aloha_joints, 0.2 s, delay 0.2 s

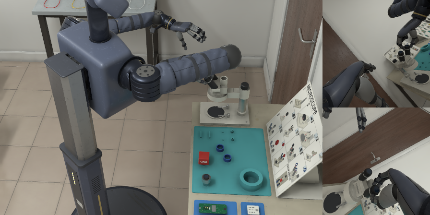R joints 92 18 -124 124 22 -111 111, 493 -118 1021, 42 -42 -81, 89 0 46, 22, tips 15 28 124, 24 65 125, 7 65 125, -10 43 56, -22 42 51. L joints 49 36 -49 70 129 -52 -81, 629 108 1031, 22 -61 -76, -19 74 -65, 96, tips 15 12 123, 21 -106 124, 4 -106 125, -13 -107 122, -28 -104 102. Torso joints 789. Base. Camera -678 -1184 2255, 48 57 -66, 75 -66 -3
[0.855, 0.635, -0.852, 1.230, 2.244, -0.908, -1.419, 1.00, 0.015, 0.012, 0.123, 0.021, -0.106, 0.124, 0.004, -0.106, 0.125, -0.013, -0.107, 0.122, -0.028, -0.104, 0.102, 1.599, 0.317, -2.161, 2.159, 0.385, -1.941, 1.930, 0.23, 0.015, 0.028, 0.124, 0.024, 0.065, 0.125, 0.007, 0.065, 0.125, -0.010, 0.043, 0.056, -0.022, 0.042, 0.051, 0.789, 0.000, 0.000, 0.000]

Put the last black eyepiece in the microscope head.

[0.856, 0.634, -0.852, 1.229, 2.244, -0.908, -1.419, 1.00, 0.015, 0.012, 0.123, 0.021, -0.106, 0.124, 0.004, -0.106, 0.125, -0.013, -0.107, 0.122, -0.028, -0.104, 0.102, 1.596, 0.316, -2.162, 2.156, 0.383, -1.940, 1.931, 0.25, 0.015, 0.026, 0.124, 0.024, 0.067, 0.125, 0.007, 0.066, 0.125, -0.011, 0.043, 0.056, -0.022, 0.042, 0.051, 0.789, 0.000, 0.000, 0.000]
